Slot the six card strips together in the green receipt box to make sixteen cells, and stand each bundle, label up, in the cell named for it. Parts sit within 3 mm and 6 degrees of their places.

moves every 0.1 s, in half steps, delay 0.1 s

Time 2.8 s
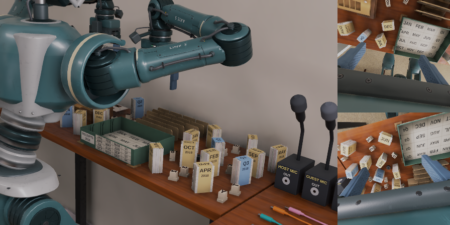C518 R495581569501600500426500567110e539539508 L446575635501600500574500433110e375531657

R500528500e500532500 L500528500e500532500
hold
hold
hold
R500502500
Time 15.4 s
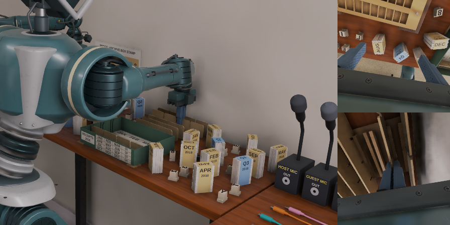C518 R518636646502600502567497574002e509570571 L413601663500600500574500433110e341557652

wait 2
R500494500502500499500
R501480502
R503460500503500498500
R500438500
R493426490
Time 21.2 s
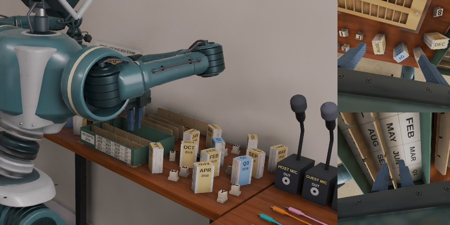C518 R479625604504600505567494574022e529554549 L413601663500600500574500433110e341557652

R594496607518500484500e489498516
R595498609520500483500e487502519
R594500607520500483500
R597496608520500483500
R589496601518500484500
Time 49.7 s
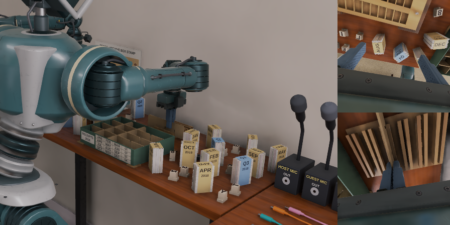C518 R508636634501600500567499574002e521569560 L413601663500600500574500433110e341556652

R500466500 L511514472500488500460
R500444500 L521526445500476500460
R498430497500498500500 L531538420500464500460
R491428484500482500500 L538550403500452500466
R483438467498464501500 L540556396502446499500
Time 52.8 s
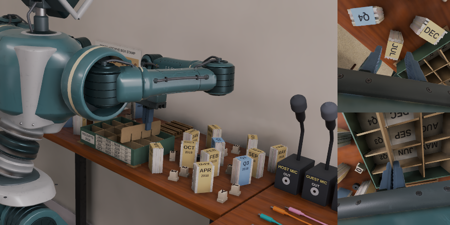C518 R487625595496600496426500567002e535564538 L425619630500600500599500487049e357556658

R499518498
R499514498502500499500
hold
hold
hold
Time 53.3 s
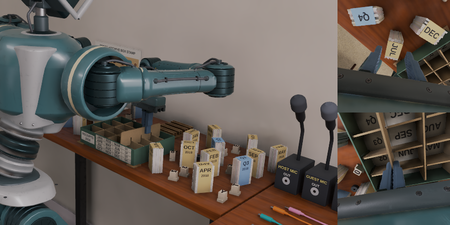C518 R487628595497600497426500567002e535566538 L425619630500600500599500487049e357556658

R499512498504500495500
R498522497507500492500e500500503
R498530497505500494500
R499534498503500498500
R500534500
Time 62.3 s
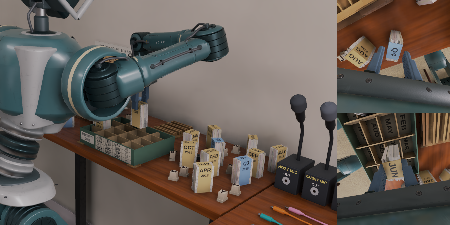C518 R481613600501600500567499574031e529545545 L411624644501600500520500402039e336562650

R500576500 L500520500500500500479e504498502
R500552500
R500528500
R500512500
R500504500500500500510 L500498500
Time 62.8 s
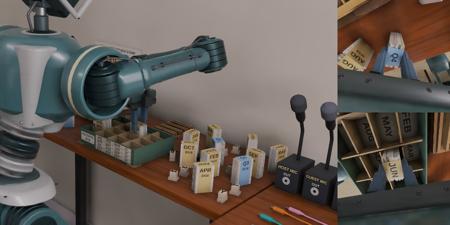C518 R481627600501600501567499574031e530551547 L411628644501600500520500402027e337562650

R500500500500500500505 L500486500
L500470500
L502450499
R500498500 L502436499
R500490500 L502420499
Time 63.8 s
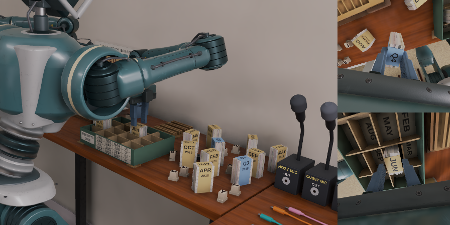C518 R481621600501600501567499574036e530548545 L415602640501600501532500405027e341554651

R590470461500504500500e536488414 L587502409500422500500e621440530
R618494448500504500500e541504393 L588504408499418498500e632438517
R631508441500506500500e537516386 L590504406499418498500e637440504
R633510442500506500500e529522387 L590504406500418497500e642444490
R632510443500506500500e517522395 L588504408500418497500e640448474
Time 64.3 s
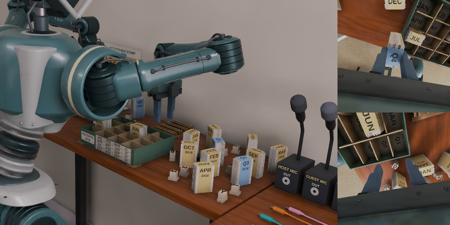C518 R508615588501600501570499571048e539548516 L438601615500600501588501453027e381535656

R632510440e509522404 L587504406500418497500e636452459
R632508440499506498500e503522416 L587504406499418498500e628458445
R635508440499506498500e498520427 L589502405498418497500e622462433
R635510440500506500500e496518441 L590502406499418496500e612466423
R632510443500506500500 L587504409500420497500e600472416
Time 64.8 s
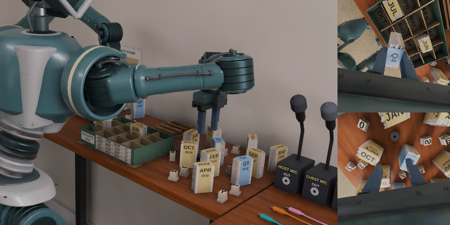C518 R540617573501600500573499568048e540553498 L457601593499600500598501518027e408525644

R626508445 L580504416499426498500e586482417
R615506450499504498500 L571502428498436497500
R586504464 L550500450498454497500
R555502480500502497500 L532500469499472498500
R526502491 L515500487499486498500
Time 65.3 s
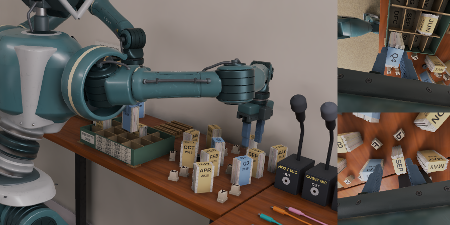C518 R570619559501600499576500565048e539556491 L475602573500600500571500570027e428521625

R509500498
L500500500
hold
hold
hold
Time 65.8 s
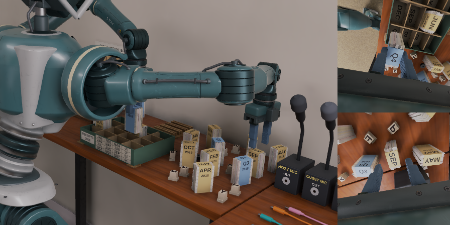C518 R573620558502600500576499565048e539557490 L477602571501600500567500574027e429521623

R495512504500498500489 L500520500
R493524508 L501542502501500502500
R495536506 L500570503
R497540502 L501584502
R500532500 L500586500
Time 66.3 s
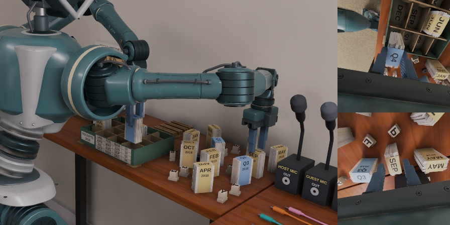C518 R572625559502600499576499565037e539558491 L477613572499600500567500574027e432524622

R500520500500500500479 L500574500
L500552500
L500530500
L500512500
L500504500502500499510
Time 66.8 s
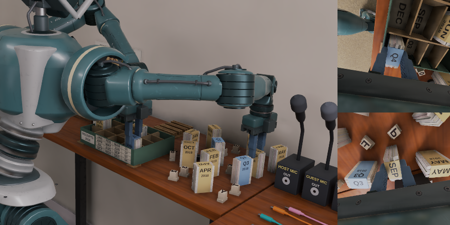C518 R572628559502600500576499565026e539559492 L477627571500600500567500574027e438532621

R500490500 L500504500500500500505e501494492
R500476500 L500502500500500500500e501494494
R500460500
R500448500
R500436500 L500490500
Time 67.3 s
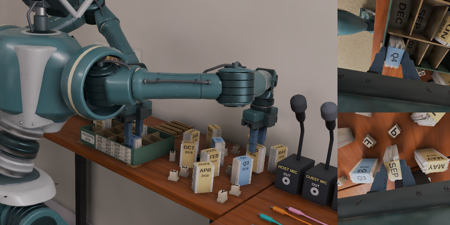C518 R572621559502600500576499565026e539557491 L477627571500600500567500574032e439531620

R497428500 L500480500
R485424503498498501500e496472501 L500466500
R469428508e494470499 L498458504
R441440518500498500500 L490448520500498500500
R416458527500496500500 L478448541500494500517
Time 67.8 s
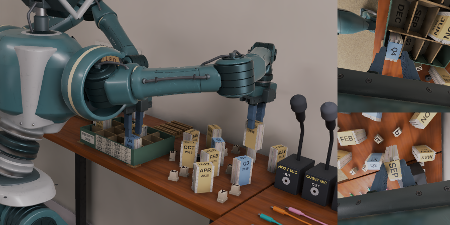C518 R568604560502600499575499566026e538552491 L477620572500600500567500574032e436528621

R392478535 L461470578500488500500
R376494541498496501500 L446494609500484500500
R368502543498496501500 L438508628500484500500
R369504542501496502500e501478539 L435510627500484500500e399498569
R366504541501496502500 L435512627501482502500e396502561
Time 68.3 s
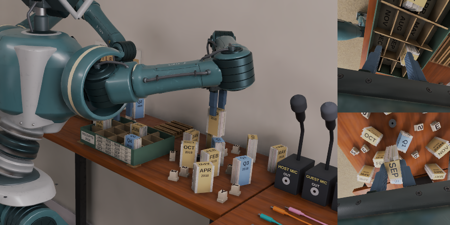C518 R538601570502600499573499568026e538549494 L465615596501600500558500582049e418524637

R366504541501496502500 L435510625501482502500e395510553
R366506544500496503500 L435510625501482502500
R369504544501496502500 L439510619500482500500e388542550
R368504543500496500500 L443510609500484500500e394564548
R366504544500496500500 L450510597501486502500e409560535
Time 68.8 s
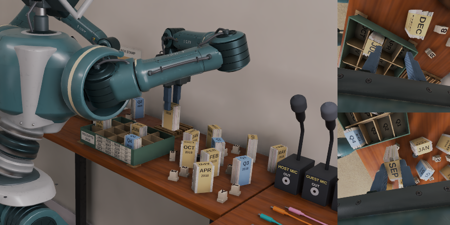C518 R500602583502600500570499571026e536540518 L448618630501600499543500590049e384532655

R372504542501496502500 L465506568501490502500e439542518
R384504538501496502500 L481504541501492502500e464532512
R413502527501496502500 L491502519e483520507
R444500519
R474500509
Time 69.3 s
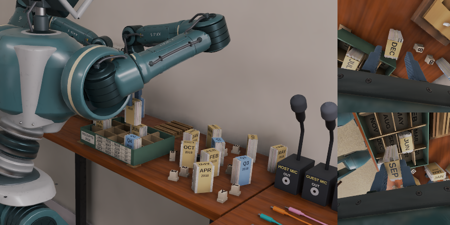C518 R474602592501600501568499574026e528535540 L443619641501600500537500593049e374540658

hold
hold
hold
hold
R500520500 L499510498500500500493
R501542502 L499522496
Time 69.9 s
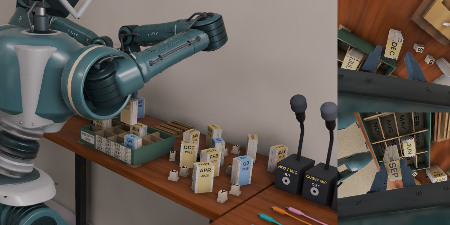C518 R473603592501600501568499574026e527535541 L443619641501600500537500593049e374540658

R501568502 L499536498
R501584502 L500538500
R500588500 L500530500
R500576500 L500518500500500500479
R500550500 L500508500
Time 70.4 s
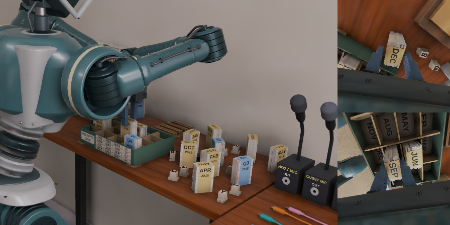C518 R473624592501600501567499574026e528546546 L443627640500600500537500593033e377543659

R500530500
L500502500
R500504500500500500510
R500504500500500500505 L500494500
L500484500
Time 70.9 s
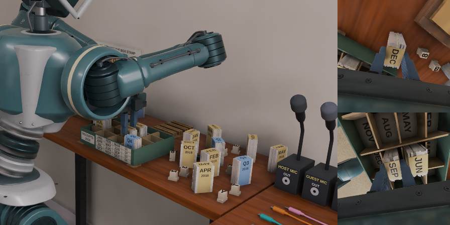C518 R473628592501600501567499574035e528548547 L443627640500600499537500593032e377543659

L500474500
R500496500 L500466500
R500488500e498486497 L500456500
R500478500 L502448499e490474490
R499464498 L500438497e484470489
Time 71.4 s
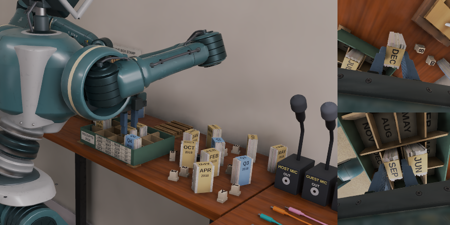C518 R473626592501600501567499574031e528547547 L443619640500600500537500593032e375541658

R502454496 L502428496e486470488
R515446484500512500500 L507430482500504500500e496472488
R532448466500526500518 L516440464500506500500e512470489
R558468437500548500500 L525458442500510500500e532470489
R580492414498568501500 L531472425500514500500e549468486
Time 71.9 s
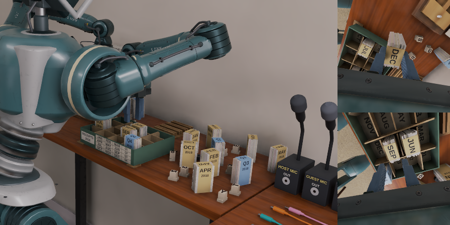C518 R479614585501600501580498560043e532539534 L446602634501600500541500591032e375532654

R591508401498578501500 L538488407500516500500
R591510401500580500500 L541498398500516500500
R587508406499580498500 L542504395500518500500
R586508407499582498500 L542506392497520500500e593478468
R584510411499580498500 L542506392497518500500
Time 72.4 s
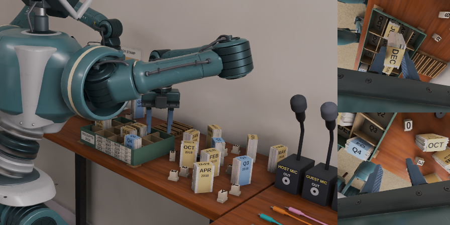C518 R502616560501600501600499493049e538547495 L455601608500600500555500583032e396525648

R580510414499580498500 L542504395499518498500
R577508419499578498500 L536504404500516500500
R574508421499580498500 L533502416500514500500
R570508426500580500500 L525502439500510500500
R565508433499578498500 L516500464499506498500
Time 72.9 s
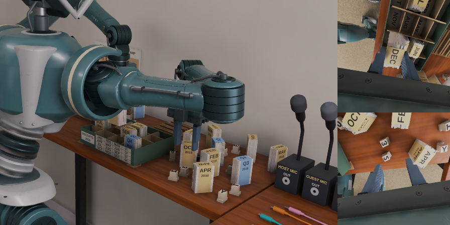C518 R520618540501600500575499434049e530560468 L464602586500600500565500576032e414523639

R556508444497574500500 L507500482499504498500
R542508456497564500500
R527506473499546498500e479524481
R515502484499528498500
R506500495499514498500
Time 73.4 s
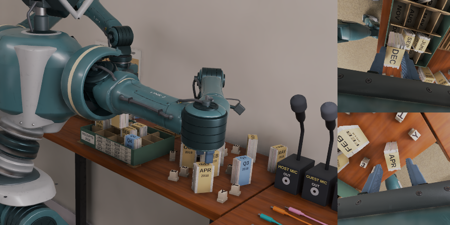C518 R531619528501600500527499404049e520571454 L465602582501600500567500574032e418523636

hold
hold
hold
R498512504500500500492 L500520500
R496524508 L500542500498500501500e514512499
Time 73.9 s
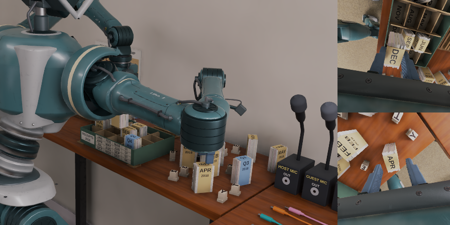C518 R531619528502600499525498403049e520570454 L465602583501600500567500574032e418523636

R498534507501500502500 L498570501
R500538503 L498586501
R500532500 L499586498
R500520500502500499479 L500574500
L500552500502500499500
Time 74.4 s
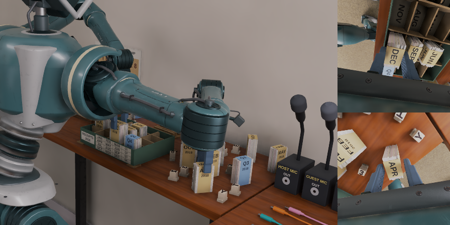C518 R531628529501600499525499403037e520570455 L465621582500600499567501574032e425529635

R500502500500500500500 L500530500
L500512500
R500498500 L500506500500500500510
R500486500 L500506500500500500505
R500470500
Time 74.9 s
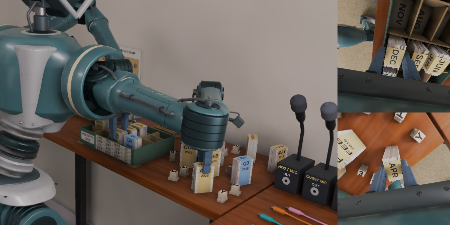C518 R531627529501600500525499403029e520570454 L465627582500600499567501574036e429533635

R500450500 L498498501
R500434500 L500496503
R500416500 L501490502
R497410502500496500500 L500480500
R483416520500484500500 L500466500
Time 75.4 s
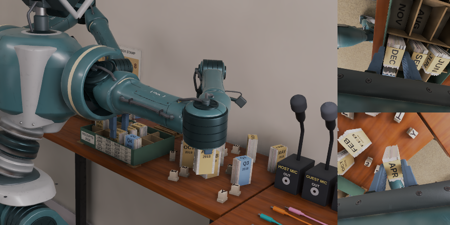C518 R531612529502600500525500403029e521569455 L465626583500600499567500574037e428533635

R463432544500470500500 L498456501500498500500
R440462574497452500500 L488450514498490501500e464470509
R424488593498438501500 L474448532500480500512
R414502603500432500500 L447466564500462500500
R414504606501430502500 L423492591500444500500
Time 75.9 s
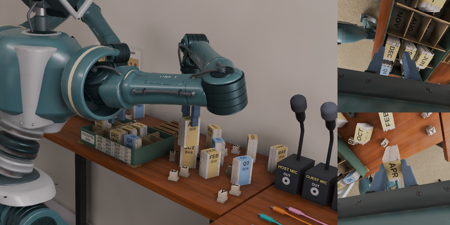C518 R515600549502600499565498424029e533551476 L459614589500600500555500583046e415525640

R414504606501430502500e524430641 L411508605500432500500
R413504608501430502500e511440651 L406508609501428502500
R414504606500430500500e499458657 L405506610503428500500
R414504606501430502500e485472652 L406508609500430500500e341540537
R415504607501430502500e472482645 L408508608500430500500e331586537
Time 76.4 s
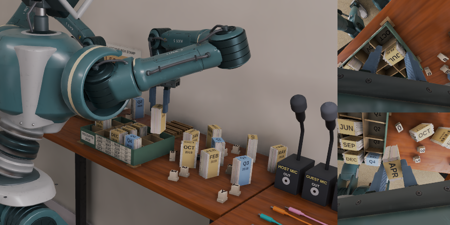C518 R495601573502600499596498471029e537539508 L438615614501600500502500600049e387525650

R415504610501428502500e461492643 L403510608501428502500e326620524
R415502607501430502500e451502633 L405510607501430502500e338624495
R417502606503430500500e442508624 L407508606501430502500e359604470
R417504606503430500500e432514617 L407508606502428503500
R417504606501430502500e426518609 L408508605501428502500
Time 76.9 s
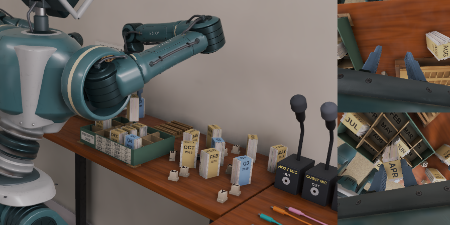C518 R473602601501600500594499534029e526537544 L415617642502600499442501582049e344551653

R427504596501438502500 L420508591501438502500
R437502583503446500500 L433506577501446502500
R458502558503462500500 L453504554501462502500
R476502535503478500500 L472502533501476502500
R490500517501490502500 L489500516
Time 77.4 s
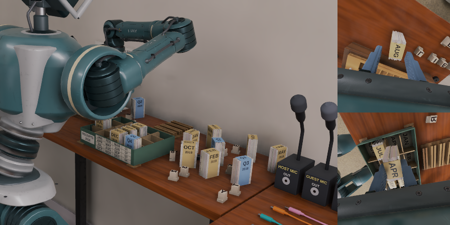C518 R456603622501600501568499573029e508542567 L399619662502600500411502545049e326564641

L496500505501496502500
hold
hold
R501520502 L500512500500500500494
R501544502 L503524500
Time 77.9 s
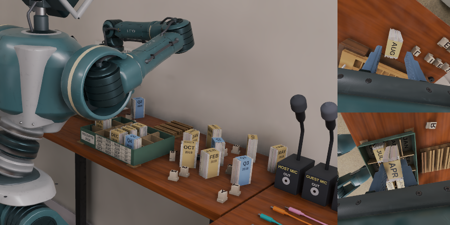C518 R456603623500600501567499574029e508542568 L398619662501600500410501543049e326564641

R501570502 L503534500
R501584502 L500538500
R500588500 L500532500
R500576500 L500518500500500500479
R500552500 L500508500
